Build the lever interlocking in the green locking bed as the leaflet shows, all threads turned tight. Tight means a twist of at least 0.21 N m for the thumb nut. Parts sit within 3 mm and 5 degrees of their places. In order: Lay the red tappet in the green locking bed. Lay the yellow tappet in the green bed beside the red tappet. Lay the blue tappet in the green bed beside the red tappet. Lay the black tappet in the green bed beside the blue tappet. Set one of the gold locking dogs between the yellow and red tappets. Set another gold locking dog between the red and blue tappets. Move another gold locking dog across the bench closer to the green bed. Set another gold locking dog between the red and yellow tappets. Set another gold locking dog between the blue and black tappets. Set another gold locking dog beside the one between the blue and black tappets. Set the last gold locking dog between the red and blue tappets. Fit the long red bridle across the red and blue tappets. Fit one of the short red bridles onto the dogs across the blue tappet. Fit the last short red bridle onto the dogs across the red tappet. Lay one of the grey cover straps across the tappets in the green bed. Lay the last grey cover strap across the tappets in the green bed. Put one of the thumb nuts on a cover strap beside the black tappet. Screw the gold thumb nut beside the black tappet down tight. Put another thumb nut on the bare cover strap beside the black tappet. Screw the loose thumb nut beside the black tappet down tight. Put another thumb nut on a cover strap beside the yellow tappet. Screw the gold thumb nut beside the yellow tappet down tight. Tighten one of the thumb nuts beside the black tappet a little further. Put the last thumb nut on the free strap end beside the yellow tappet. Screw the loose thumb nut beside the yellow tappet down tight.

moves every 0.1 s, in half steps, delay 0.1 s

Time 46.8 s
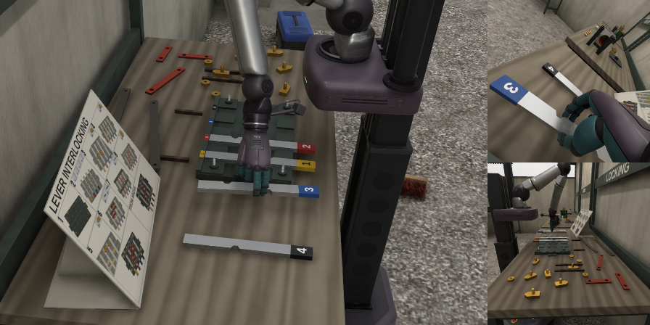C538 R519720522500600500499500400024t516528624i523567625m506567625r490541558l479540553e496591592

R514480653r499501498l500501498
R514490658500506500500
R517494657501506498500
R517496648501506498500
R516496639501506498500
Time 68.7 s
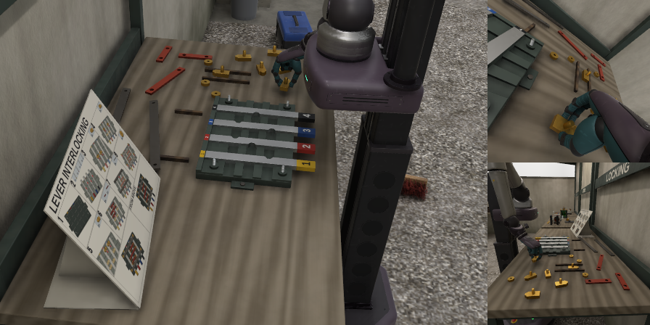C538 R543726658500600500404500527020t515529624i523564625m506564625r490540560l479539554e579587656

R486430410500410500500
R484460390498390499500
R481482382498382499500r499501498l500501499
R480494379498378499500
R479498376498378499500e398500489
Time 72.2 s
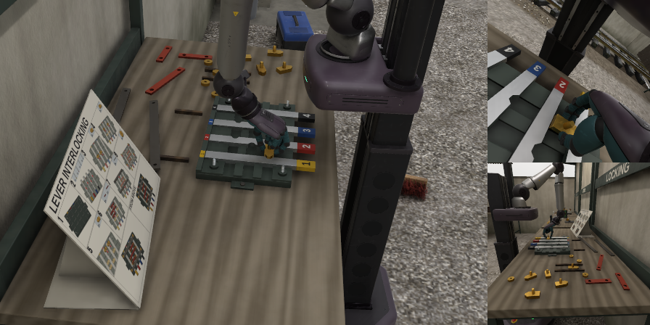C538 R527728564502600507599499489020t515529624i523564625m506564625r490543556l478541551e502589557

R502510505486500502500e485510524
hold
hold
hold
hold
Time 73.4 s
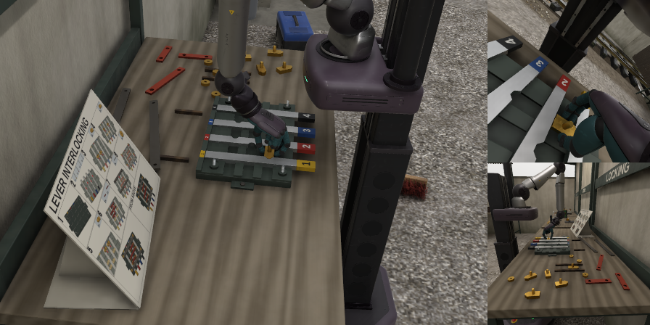C538 R527729564501600500599499489029t515525624i524569625m506569625r490543556l478541551e500590562

Rt500494501i500502500r500498507l501498506
R502496501r500499504l501499503
R503478503r500500504l500500503e519480491
R502454510500504500500t499500500r500500502l500500502e539458482
R502438538502512501500t500503500m500499500r500500502e547444488
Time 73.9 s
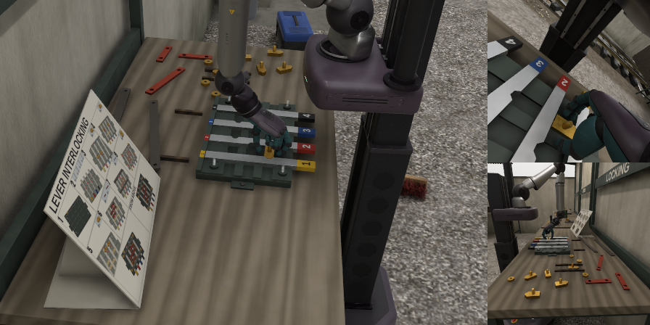C538 R527728564501600500599499489040t515518625i524572625m506573625r490541563l478540557e502588560

R501434575501524503500r500500502e541448505
R497454613501538503500r500500502l501500501e510468546
R494474640500546500500r500499501
R495492653500552500500
R496498660500552500500
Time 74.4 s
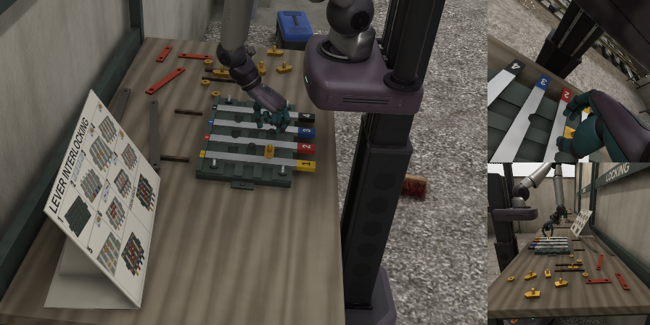C538 R526718583500600500595500468036t515521625i524572625m506572625r490541566l479540559e504582571

R498500661502552501500
R500498660502552501500
R498498659502552501500e488530628
R498498661500552500500e495534629
R498500661500552500500e502538628
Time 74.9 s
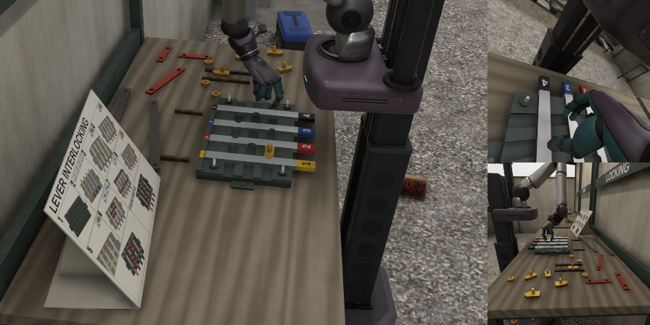C538 R525718616500600500576500435036t515521625i524572625m506572625r490540566l479540559e500587598

R498500661500552500500e508542624
R497500657502552501500e515544618
R496498650502550501500e520546612
R500498627502544501500e522542593
R500498598500534500500e520534573
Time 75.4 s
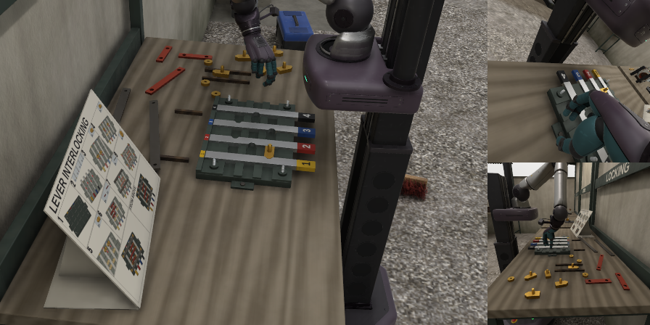C538 R524718648500600500547500412036t515521625i524572625m506572625r490540566l479540559e502596622

R502500560
R500500529502510501500
R501500507
hold
hold
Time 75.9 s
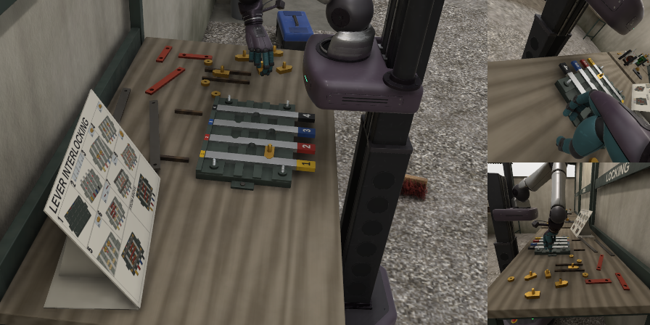C538 R524718659500600500536500407036t515521625i524572625m506572625r490540566l479540559e504599628

hold
B500499500
B496493500
B490481500
B482467500
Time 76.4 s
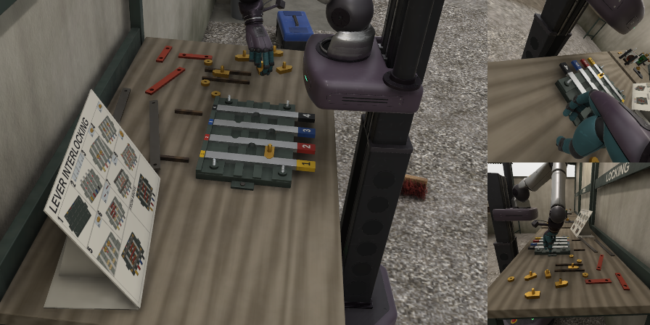C538 R525718661500600501536501407036t515521625i524572625m506572625r490540566l479540559e506599630

B477456499
B473450499
B472449500
B473451500
B477457500
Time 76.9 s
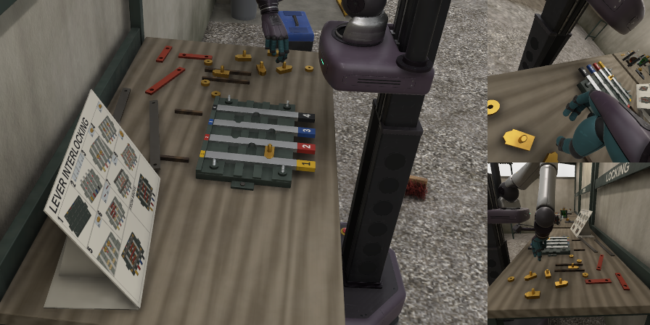C538 R540718687500600500535500406036t515521625i524572625m506572625r490540566l479540559e520599656

B482466502
B486476507
hold
R514492482502500501500
hold
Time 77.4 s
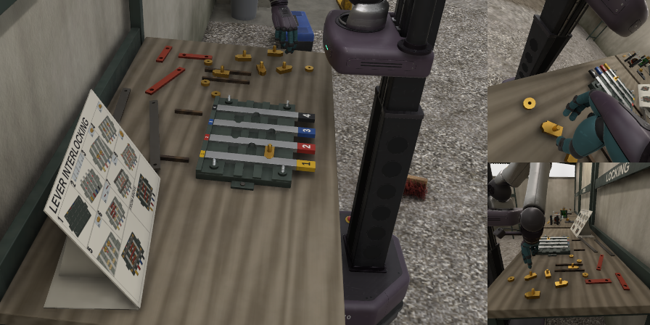C538 R546717699499600500535501406036t515521625i524572625m506572625r490540566l479540559e526595665

hold
hold
hold
hold
hold
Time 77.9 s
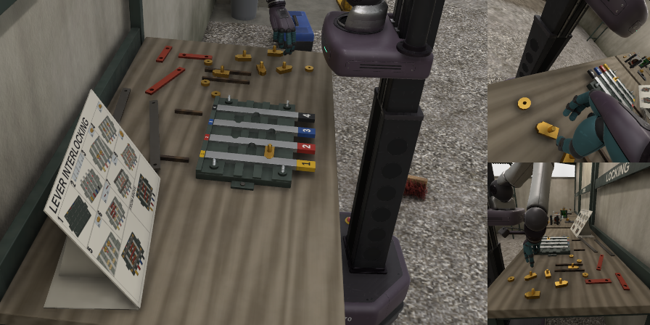C538 R545717697500600500536500407036t515521625i524572625m506572625r490540566l479540559e526595663

hold
hold
hold
hold
hold
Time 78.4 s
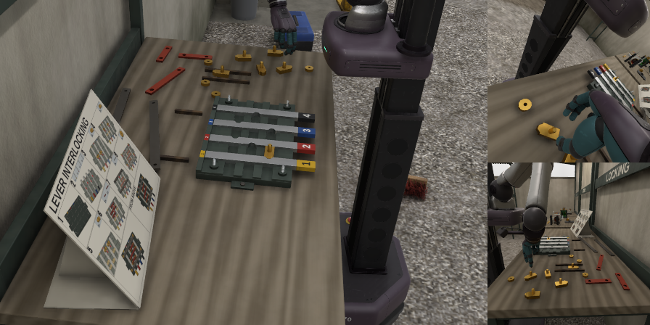C538 R545717696500600500536500407036t515521625i524572625m506572625r490540566l479540559e526595663

R506524496500488500500
R507548494500478500500
R507572494500472500500
R506582496500476500500
R505576498501484503500
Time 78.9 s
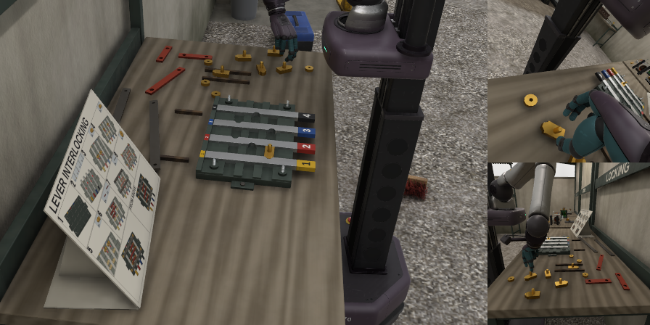C538 R545725696501600500546500411036t515521625i524572625m506572625r490540566l479540559e524600664

R505562498
R503540497
hold
R503506497500500500500
R503502497
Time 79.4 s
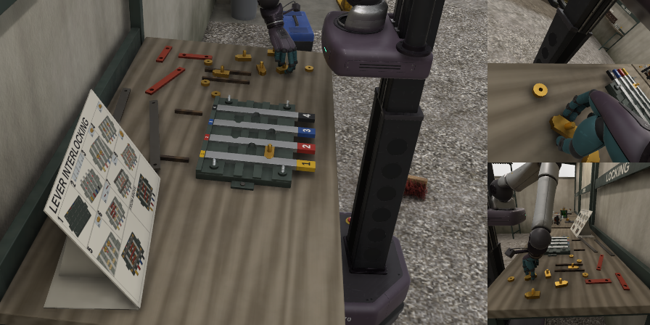C538 R546735696500600500551500414036t515521625i524572625m506572625r490540566l479540559e521609667

hold
hold
hold
hold
R505502498
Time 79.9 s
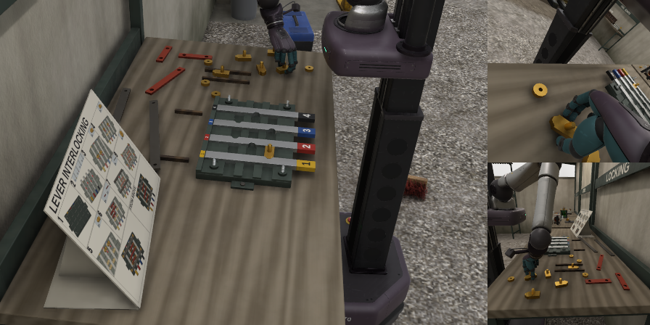C538 R546735696500600500551500414036t515521625i524572625m506572625r490540566l479540559e521609667

hold
hold
R503502497t500506500i500495500m500495500
hold
Rt500506500i500495500m500495500
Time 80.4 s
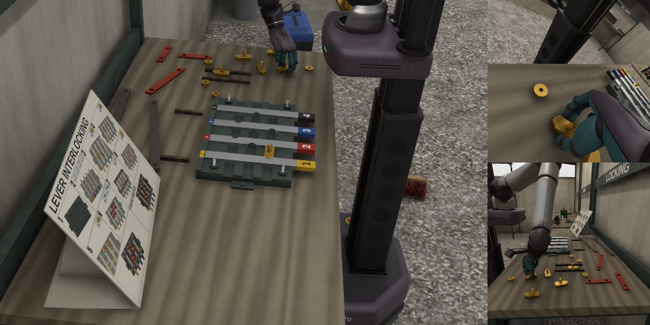C538 R546735696500600500551500414028t515525625i524568625m506568625r490540566l479540559e521609667

Rt500506500i500495500m500495500
Rt500501500i500495500m500495500
Rt500502499i500499499m500499499
Rt501513496i499495498m500495497r500500499l500500499
Rt502524492i498491497m500491496r500500497l500500497
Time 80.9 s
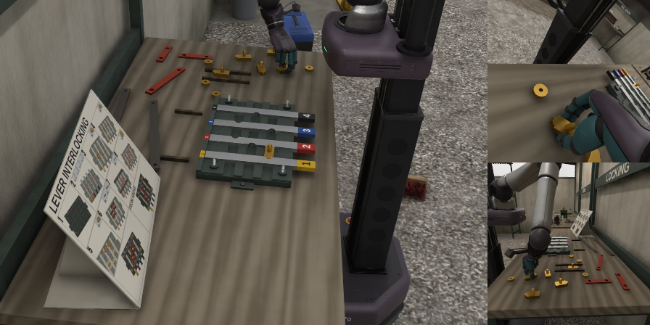C538 R546735696500600500551500414023t515527625i524565625m506565625r490540566l479540559e521609667

Rt503530489i498487496m499487495
Rt503528490i498486496r500500497l501500498
R503486497r500500497l501501498
R503462497l501501498
R502434486502496501500r500500497l500500498
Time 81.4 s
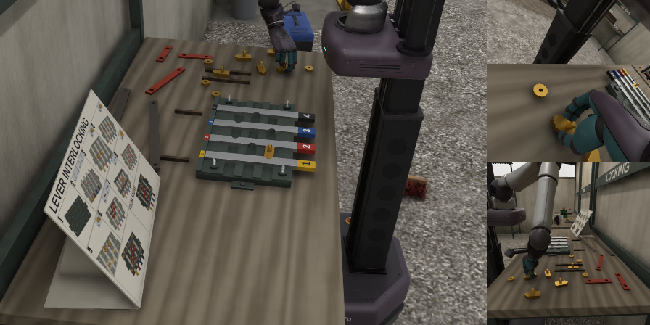C538 R546733696500600500551500414020t515529624i523565625m505565625r490540561l479540555e522608666

R498410466502492501500l500500498e503444460
R493410433500484500500t502527489r500501497l500500498
R488428396500476500500
R484458365500468500500m500487494l500501498
R479480346500464500500t502527490r499501499
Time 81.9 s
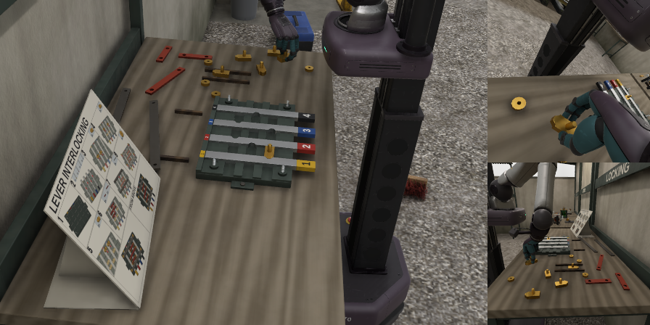C538 R544718682500600500561500421020t515530624i523565625m505565625r490541557l479541552e522591650

R478494339500462500500e482482393
R479500337500462500500e486486395
R479500337500460500500r500501499e492492396
R480500335498460499500
R481500333498460499500
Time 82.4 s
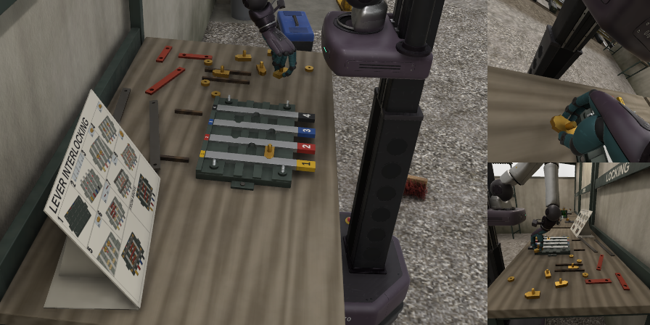C538 R538717649500600501581500441020t515530624i523565625m506565625r490542556l478541551e522583625

R479500333500462500500
R479502333500462500500
R479502333500462500500
R479500333497460501500e519510410
R481500333497460501500e522512418
